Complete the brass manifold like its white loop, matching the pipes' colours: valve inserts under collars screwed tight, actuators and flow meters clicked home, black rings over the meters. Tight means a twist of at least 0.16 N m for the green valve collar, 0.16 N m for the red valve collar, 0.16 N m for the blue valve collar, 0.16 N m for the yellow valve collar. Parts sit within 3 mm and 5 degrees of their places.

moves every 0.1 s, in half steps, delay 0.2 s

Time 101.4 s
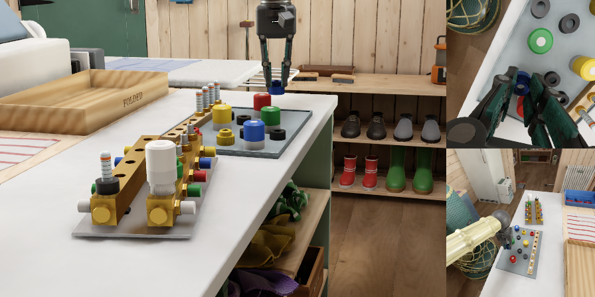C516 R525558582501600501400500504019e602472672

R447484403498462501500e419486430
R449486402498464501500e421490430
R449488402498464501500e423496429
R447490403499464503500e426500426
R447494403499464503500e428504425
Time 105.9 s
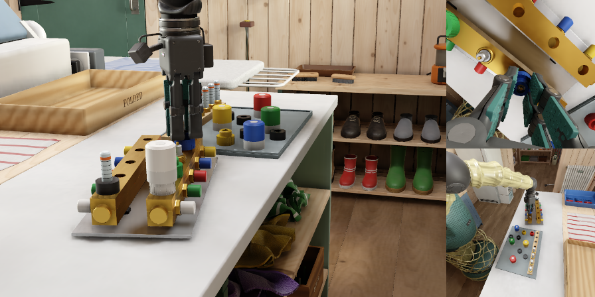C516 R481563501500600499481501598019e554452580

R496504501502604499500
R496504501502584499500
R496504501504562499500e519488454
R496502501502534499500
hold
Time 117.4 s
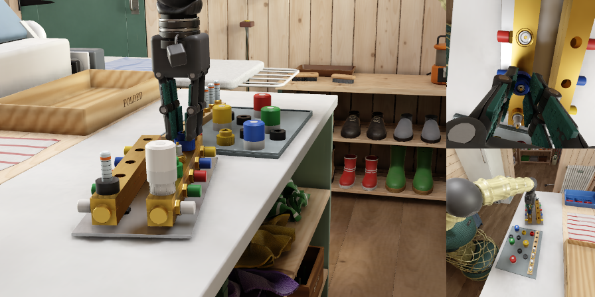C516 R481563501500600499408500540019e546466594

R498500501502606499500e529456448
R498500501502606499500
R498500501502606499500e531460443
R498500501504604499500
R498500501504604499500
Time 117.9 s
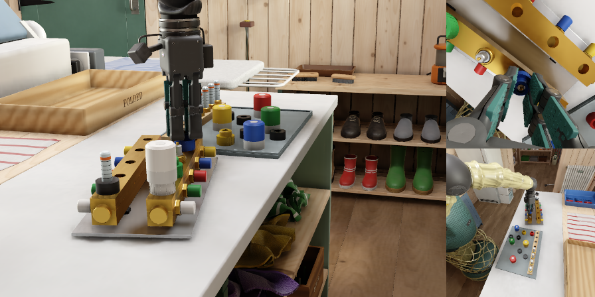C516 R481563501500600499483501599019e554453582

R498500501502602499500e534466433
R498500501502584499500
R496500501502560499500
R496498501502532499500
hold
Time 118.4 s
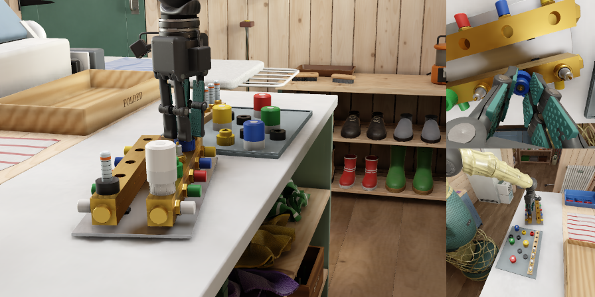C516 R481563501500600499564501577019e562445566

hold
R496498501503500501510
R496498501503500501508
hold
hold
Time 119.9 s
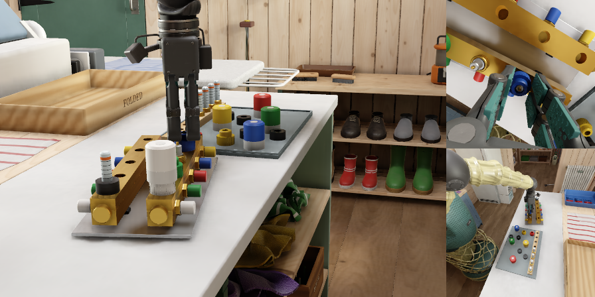C516 R481563501500600501481499598028e555451578

R499500498500392500500
R499500498500392500500
R502500499498390501500e474548542
R503500501498392501500
R501502502500392500500e475550535
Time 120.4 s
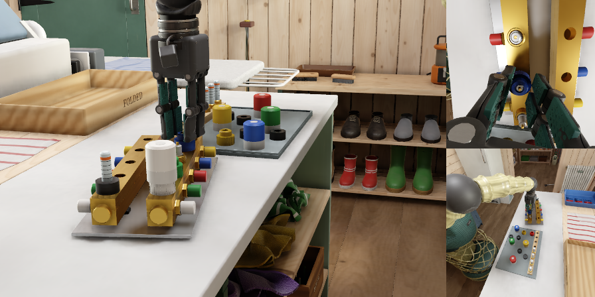C516 R481563501500600501406499535028e547464592

R499500498500392500500
R499500498500392500500e479548528
R500500500498392501500
R502500499498392501500e481546522
R502500499500392500500
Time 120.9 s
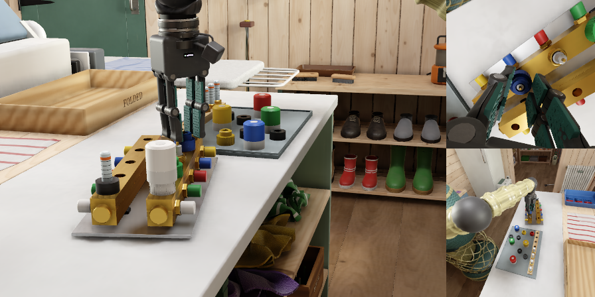C516 R481563501500600500421500438028e541477601

R500502500500394500500e485540517
R500500500500414500500
R500500500500438500500
R502500499500468500500
hold
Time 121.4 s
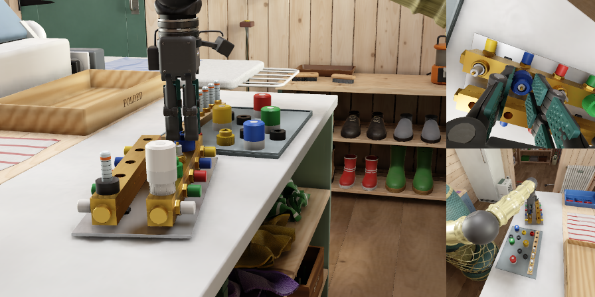C516 R481563502500600500500500400027e536487606

hold
R499500498500500500472
hold
hold
hold
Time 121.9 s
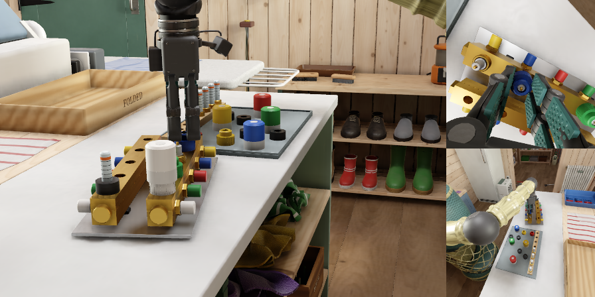C516 R481563501500600500509500400021e536488606

R499498503500506500500e500506504
R498498501500530500500e503496501
R498500501500560500500
R498500501500586500500e511468489
R498500501502600499500
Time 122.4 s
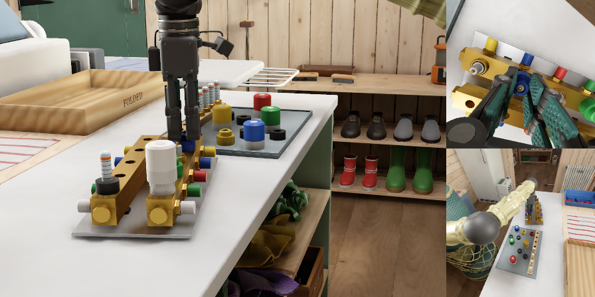C516 R481563501500600500494500400019e536488606

R498498501502604499500e517460483
R498498501502606499500
R498498501502608499500e517458478
R498498501502608499500
R498498501504606499500e520454469
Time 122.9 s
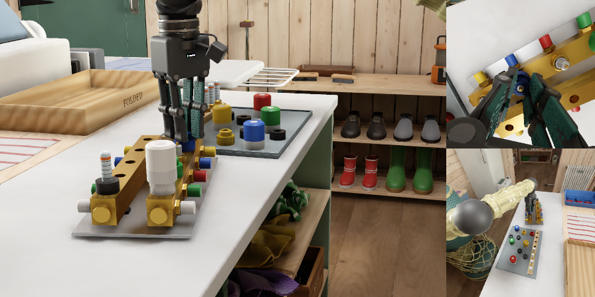C516 R481563501500600499417500445019e540478602

R498498501504606499500
R498498501504606499500e522454463
R498498501502608499500
R498498501502606499500e525456458
R498498501502606499500
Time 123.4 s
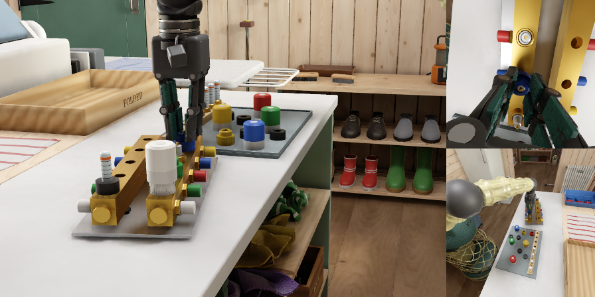C516 R481563501500600500408500539019e545466595

R498498501502606499500
R498498501502606499500e530456445
R498498501502606499500
R498498501502606499500e530462439
R498498501504606499500
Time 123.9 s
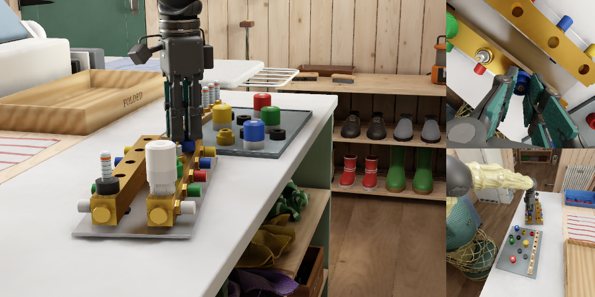C516 R481563501500600499482501598019e553454582

R498498501502602499500
R498498501502584499500
R496498501502560499500e518484459
R496498501502532499500
hold
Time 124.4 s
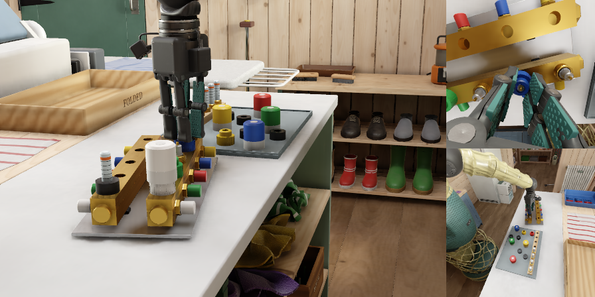C516 R481563501500600499564501577019e561445567

hold
R496498501502500499510
R498498501503500501508
hold
R502500499
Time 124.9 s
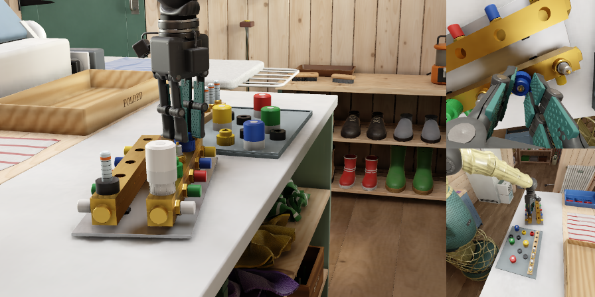C516 R481563501500600499571500570029e563444564

R500500500500496500500
R500502500499484498500
R500502500500466500500
R500500500500434500500e477522545
R503500501500406500500
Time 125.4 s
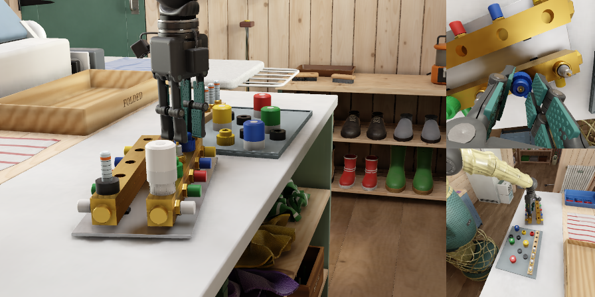C516 R481563501500600500565500576027e562444564

R501500502498394501500e464538568
R500500500500392500500
R499500498500392500500e464544561
R499500498498392501500
R501500502498392501500e470548555
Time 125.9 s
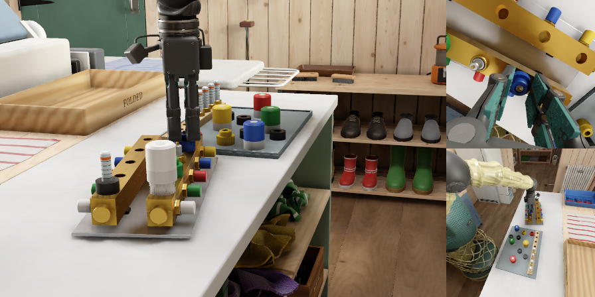C516 R481563501500600501481499598027e555452579

R503500501500392500500
R502500499500392500500e472548543
R499500498498392501500
R500502500498392501500e474550538
R500500500500392500500
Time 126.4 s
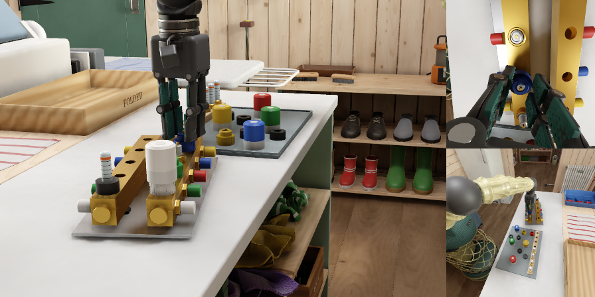C516 R481563501500600500406500535027e546465593

R501500497500392500500e479548528
R501500497498390501500
R501502502498390501500e480546525
R501500502500392500500
R499500498500392500500e483542517
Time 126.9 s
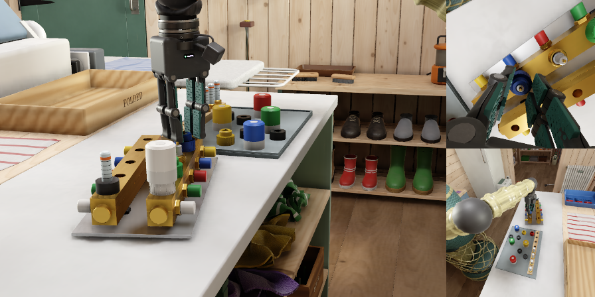C516 R481563501500600500421500438027e540478602

R499500498498396501500
R500502500498414501500e488534513
R502500499500438500500
R502500499500468500500
R499498498500490500500
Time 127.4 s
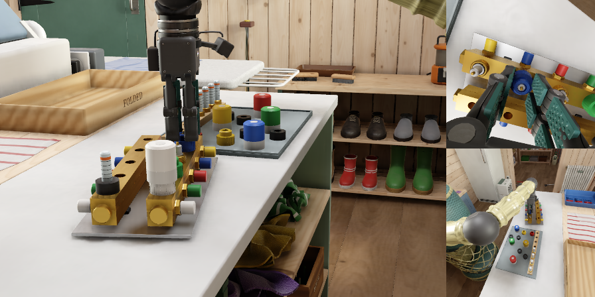C516 R481563502500600500500500400027e536488606

hold
R500500500500500500472
hold
hold
hold
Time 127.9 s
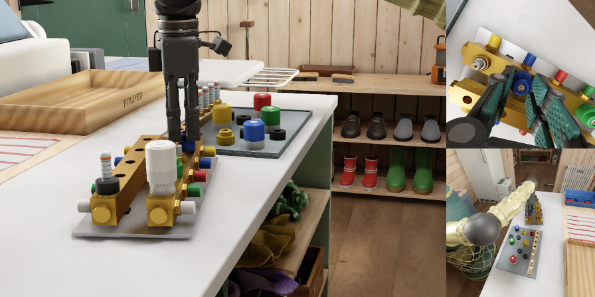C516 R481563501500600500509500400023e536489607

R501500502500506500500
R501500502500534500500e503492497
R501500502502564499500
R501500502502588499500e510470487
R501500502502602499500
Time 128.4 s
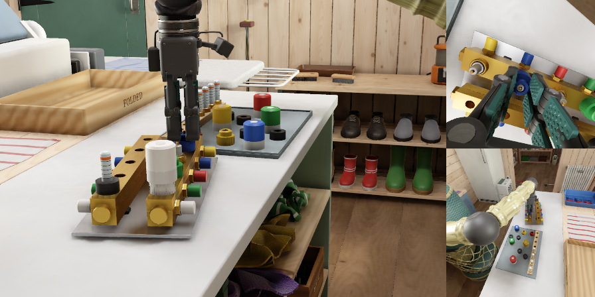C516 R481563501500600500492500400020e536488606

R500500500502606499500e514460482
R500500500504606499500
R500500500504606499500e518458476
R500500500502606499500
R500500500502606499500e519456471
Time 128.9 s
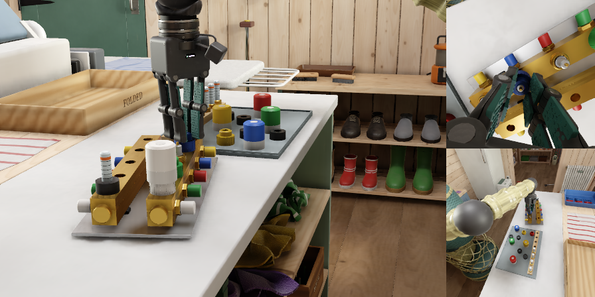C516 R481563501500600499415500447020e540479603

R500500500504606499500
R498500501503606497500e522454463
R498500501502606499500
R498500501502606499500e525456460
R498500501502606499500
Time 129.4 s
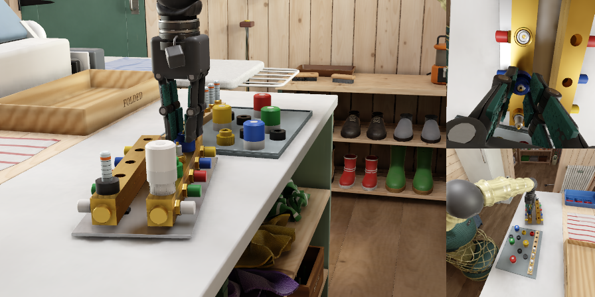C516 R481563501500600500409500542020e545467595

R498500501502606499500e527456453
R498500501502606499500
R498500501502606499500e531458443
R496500501502606499500
R496500501502606499500e532462434
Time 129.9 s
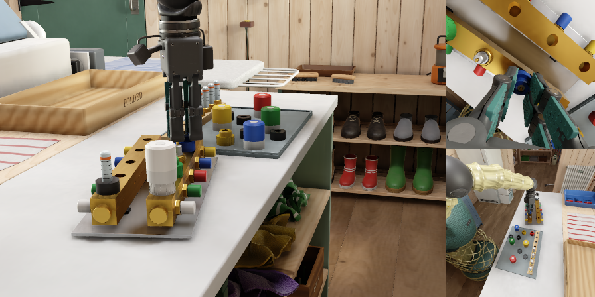C516 R482563501500600499486501599020e553455583

R496500501504602500500
R496500501504582500500e528474444
R498498501503556501500
R496498501500532500500
R496498501500516500500
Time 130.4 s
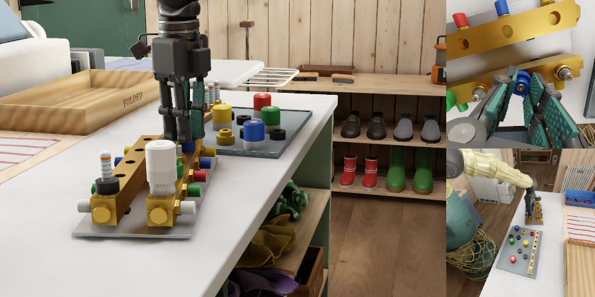C516 R481563501500600500563500578020e560446568

hold
hold
R498498501501512502500
R498498501501522502500
R498498501500518500500
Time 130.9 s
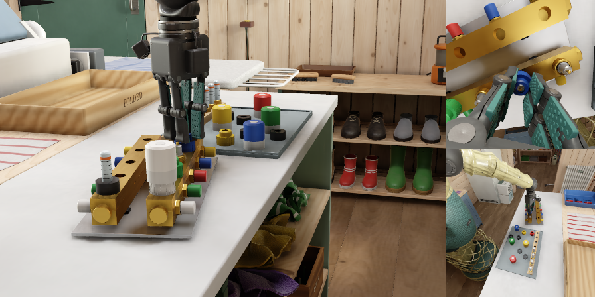C516 R481563501500600500571500570020e562445565

R496498501500508500500
hold
hold
R498498501501512502500
R498498501501522502500
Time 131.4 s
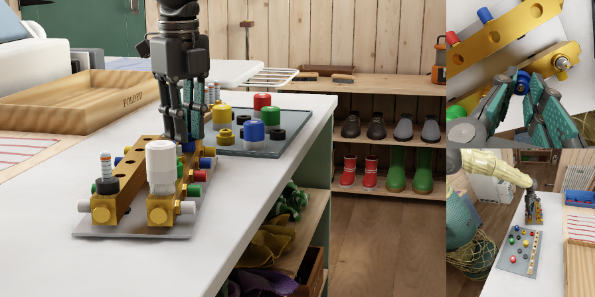C516 R481563501500600500578500562019e563444563

R498498501501518502500
hold
hold
R496498501500502500510
R496498501500502500508
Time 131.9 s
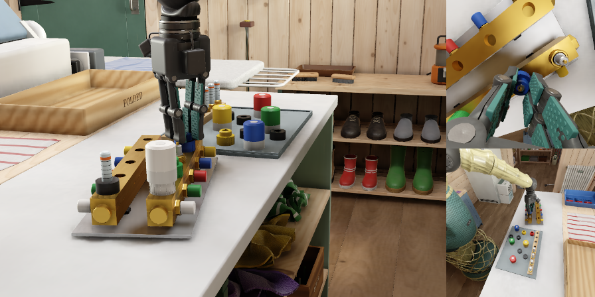C516 R482563501500600500584500554019e564443560

R498500501
hold
R502498499
R501486502
R502472506500498500518
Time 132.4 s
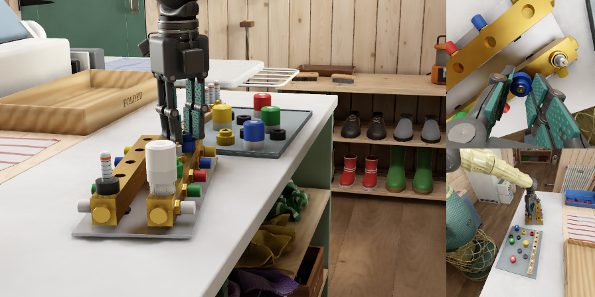C516 R481563501500600500585500553027e564443560

R509466522500492500500
R517466545500486500500e520478550
R525476570500480500500e523478570
R531488586500476500500e526480582
R534500594500474500500e525484587
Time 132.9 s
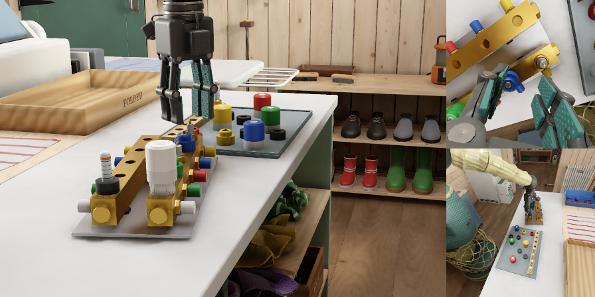C516 R484556508500600500581500559045e568439566

R534506594500474500500e523488586
R534516592502474499500e522496584
R533520590502474499500e520500580
R529522579501474497500
R525522565500474500500
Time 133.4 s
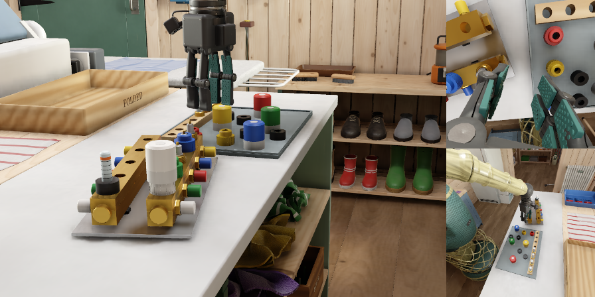C516 R493558533499600500564501577045e575436589

R518524547500474500500
R512522532502476499500
R507518517502482499500
R503512507500490500500
R501506502500496500500
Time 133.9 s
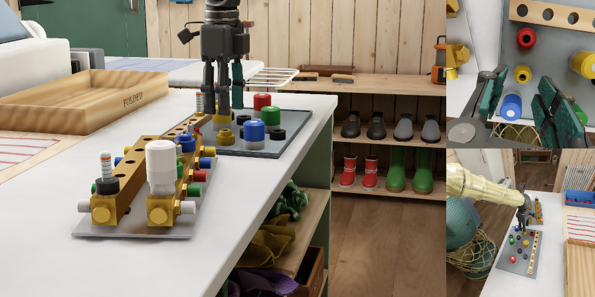C516 R498564548500600500544500590045e577437605

hold
hold
hold
R499510498500500500488e490508502
R497524499
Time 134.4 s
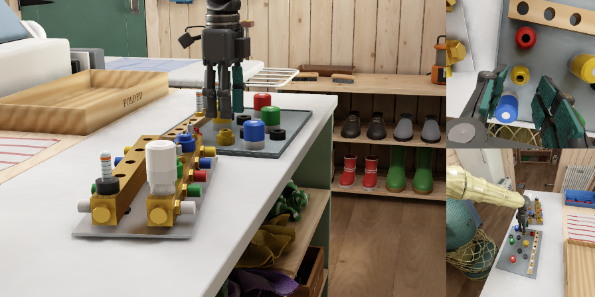C516 R498565548500600500541500591045e577438606

R497538499
R499540498
R502530499
R500518500
R500508500
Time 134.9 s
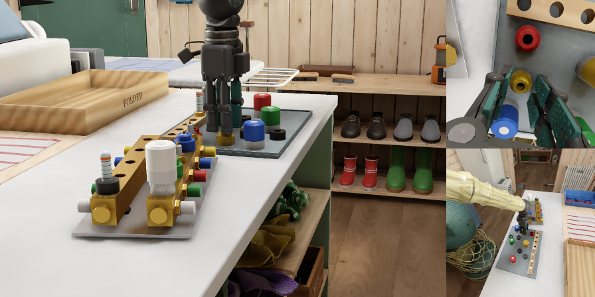C516 R498573548500600500541500591033e573441605

hold
hold
R500500500500500500466
hold
hold
hold
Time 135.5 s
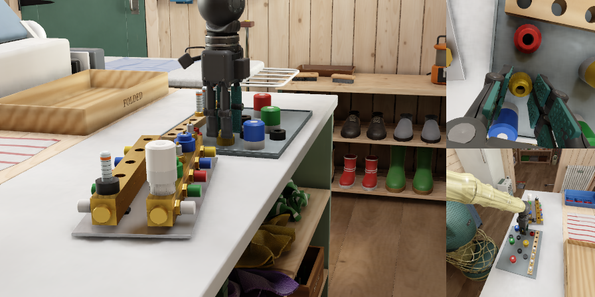C516 R498575548500600500541500591033e571442604

hold
hold
R500490496
R497480493500498500500
R492470484500486500500e501502508
R487464473500472500500e494508513
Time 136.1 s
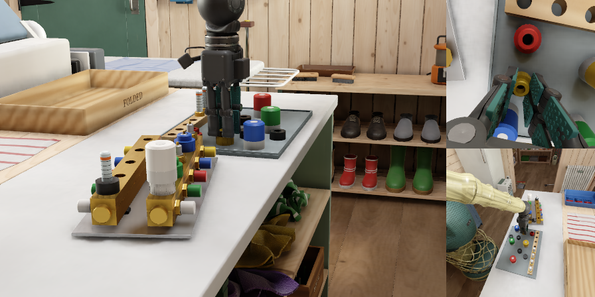C516 R498574548500600500541500591020e572441604

R481458462500458500500e490514513
R477454453500448500500e485518510
R475452447500444500500e479520506
R473452446498444501500
R472454444498444501500
